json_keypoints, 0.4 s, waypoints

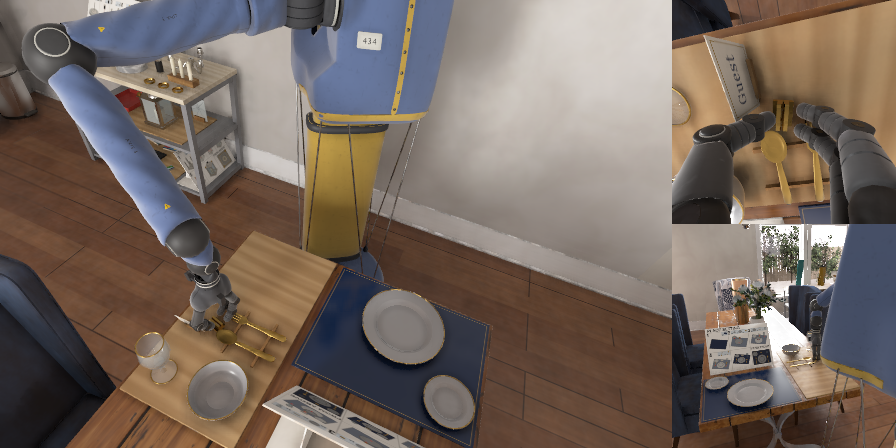R 576 -510 802, 1 -1 -100, -68 74 -2, 25, tips 0 -23 175, 15 25 178, -15 25 178. Camera 1159 -369 1758, -68 20 -70, 18 98 10
{"arm": {"points": [574.9, -508.5, 922.0, 591.5, -526.9, 802.4, 560.8, -493.5, 801.6], "thumb": [0.0, -22.6, 175.5], "index": [15.2, 25.3, 178.0], "middle": [-15.2, 25.2, 178.2]}}

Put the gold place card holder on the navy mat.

{"arm": {"points": [576.4, -513.6, 918.6, 594.5, -533.5, 798.7, 559.2, -494.8, 798.5], "thumb": [0.0, -29.1, 177.6], "index": [15.2, 25.6, 178.5], "middle": [-15.2, 25.4, 178.5]}}
